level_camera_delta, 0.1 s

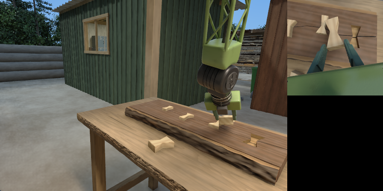R 332 243 640, 45 74 50, 86 -20 -46, 51. Base. Camera 1245, 1 25 97, 100 -3 0

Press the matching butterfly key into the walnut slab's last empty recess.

R528507487513514499490 B500500500
